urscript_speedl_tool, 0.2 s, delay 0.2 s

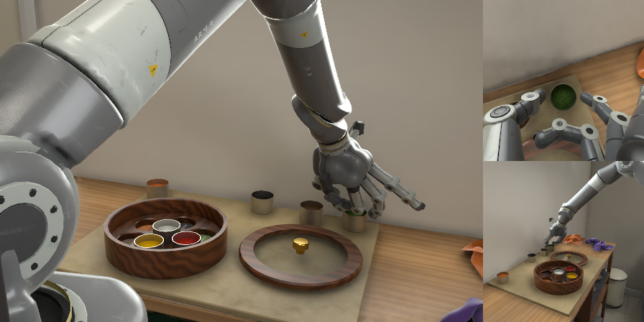R 247 431 990, 37 85 38, 76 -4 -65, 61, tips 0 -43 176, 30 126 155, 0 41 178, -30 -25 119. Base. Camera 498, 1 33 95, 100 -3 0

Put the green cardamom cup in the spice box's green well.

speedl(in_tool([-0.006, -0.001, 0.009, 0.00, 0.00, 0.00]), a=5)
rq_move(154)
set_thumb([0.000, 0.000, 0.000])
set_index([0.000, 0.000, 0.000])
set_middle([0.000, 0.000, 0.000])
set_ring([0.000, 0.000, 0.000])
set_base([0.000, 0.000, 0.00])
